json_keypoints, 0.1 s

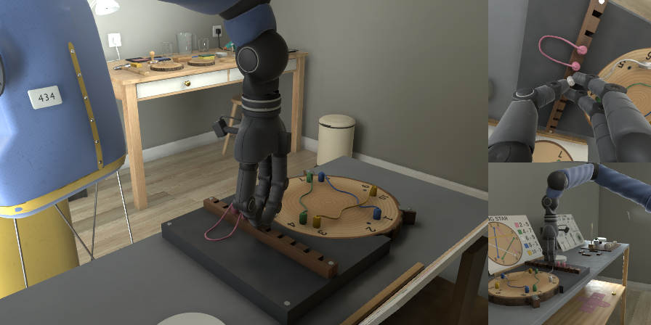R 688 -88 43, -2 3 -100, 8 100 3, 0, tips 0 -12 175, 15 14 178, -15 -2 174. Camera 958 -666 397, -43 82 -38, 89 46 -1
{"arm": {"points": [690.1, -92.0, 162.7, 687.3, -98.2, 42.5, 688.8, -78.3, 43.1], "thumb": [0.0, -11.8, 174.9], "index": [15.2, 14.2, 178.3], "middle": [-15.2, -1.6, 174.2]}}

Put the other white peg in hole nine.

{"arm": {"points": [690.2, -92.1, 162.7, 687.5, -98.3, 42.4, 689.0, -78.3, 43.0], "thumb": [0.0, 9.5, 163.1], "index": [15.2, -7.2, 168.2], "middle": [-15.2, -13.1, 167.9]}}
